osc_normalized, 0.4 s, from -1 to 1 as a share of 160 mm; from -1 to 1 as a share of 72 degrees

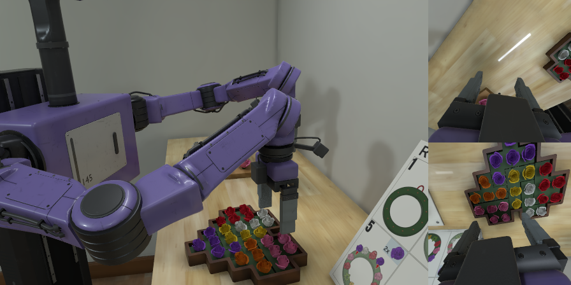R 546 -18 864, 1 0 -100, -54 84 0, 94. L 528 293 889, 0 0 -100, -48 -88 0, 73. Base. Camera 617 -608 1208, -30 90 -30, 95 30 -5

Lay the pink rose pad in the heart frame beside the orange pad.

[-0.185, -0.090, 0.194, 0.005, -0.001, 0.000, -1.00, 0.000, 0.000, 0.000, 0.000, 0.000, 0.000, -0.56, 0.000, 0.000, 0.000]
